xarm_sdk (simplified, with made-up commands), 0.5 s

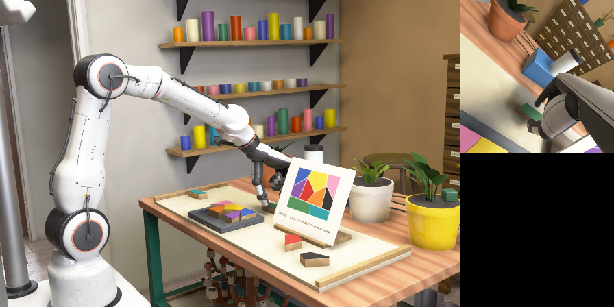R 670 33 52, 0 -15 -99, 100 0 0, 21, tips 21 36 176, 22 96 178, 9 62 105, -14 57 94, -30 56 84. Base. Camera -204 -1054 483, 54 82 -20, 83 -56 -4
arm.set_servo_cartesian([670.0, 33.2, 51.8, -180.0, 8.9, 90.3])
arm.set_gripper_position(131)
arm.move_thumb(21.2, 36.3, 176.4)
arm.move_index(21.7, 95.8, 177.9)
arm.move_middle(9.2, 61.5, 105.3)
arm.move_ring(-14.1, 57.0, 93.9)
arm.move_little(-30.0, 55.8, 84.4)
base.move(0.0, 0.0, 0.0)

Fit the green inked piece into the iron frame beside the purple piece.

arm.set_servo_cartesian([669.9, 33.7, 43.0, -179.9, 9.0, 90.4])
arm.set_gripper_position(62)
arm.move_thumb(21.4, 43.4, 176.4)
arm.move_index(21.9, 86.1, 178.2)
arm.move_middle(8.6, 61.7, 105.4)
arm.move_ring(-14.1, 56.9, 93.6)
arm.move_little(-29.6, 55.8, 84.5)
base.move(0.0, -0.1, 0.0)
